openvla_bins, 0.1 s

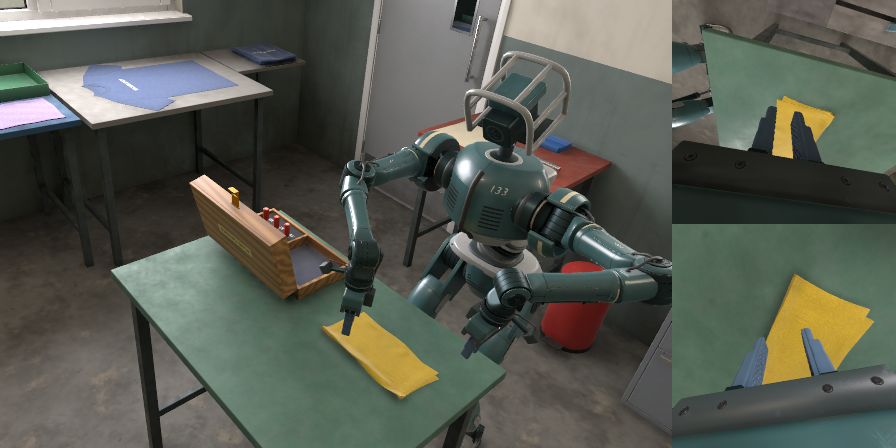R 30 244 1350, -16 85 51, 21 -47 85, 43. L 298 278 1220, -24 73 64, -73 30 -61, 20. Base. Camera 988, 10 -84 -53

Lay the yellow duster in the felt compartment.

133 128 126 129 116 123 111 134 126 128 128 128 128 45 128 128 128
